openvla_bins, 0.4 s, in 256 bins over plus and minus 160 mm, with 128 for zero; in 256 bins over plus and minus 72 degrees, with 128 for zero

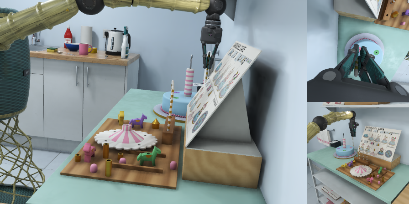R 224 -156 1286, -8 97 24, -97 -13 20, 7. Base. Camera 1244, 8 -96 -25

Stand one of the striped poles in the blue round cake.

128 106 200 128 133 130 0 128 128 128
